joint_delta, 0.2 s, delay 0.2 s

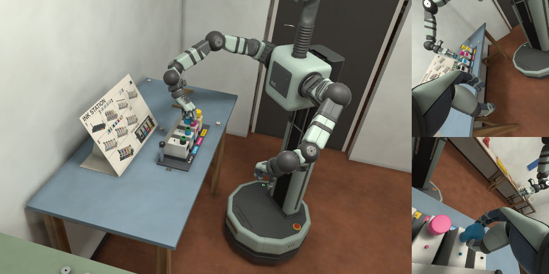R joints 111 5 14 56 -48 -65 -73, 544 -66 985, 0 -1 -100, -46 89 -1, 31, tips 13 16 105, 20 60 105, 5 61 105, -9 36 47. L joints 137 44 -16 72 -35 -73 -98, 454 429 1011, 0 0 -100, 0 100 0, 39, tips 13 -14 105, 20 -65 105, 5 -65 105, -8 -34 56. Torso joints 759. Base. Camera 1070 1144 1864, -37 -72 -59, -91 41 7

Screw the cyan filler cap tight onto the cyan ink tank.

R462485525450507474490485t502514497i499493499m501494498r500500500 L501500499501500500500499t500500500i500500500m500500500r500500500 B500500500
